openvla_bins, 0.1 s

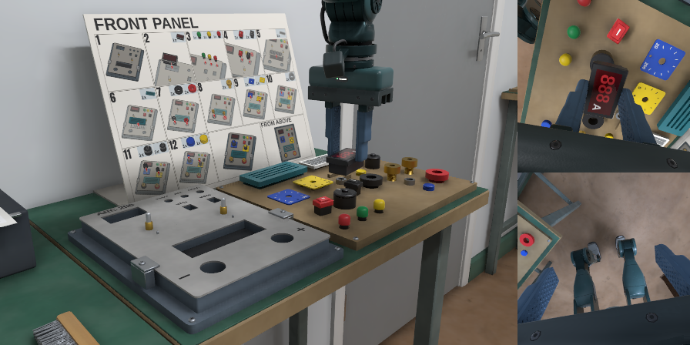R 526 -257 795, 1 95 30, 99 -5 14, 110. L 131 -33 721, 2 95 31, -79 -17 59, 35. Base. Camera 269, -1 -95 -30

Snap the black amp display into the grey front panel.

128 128 128 128 128 128 255 119 128 125 128 129 128 0 128 128 128
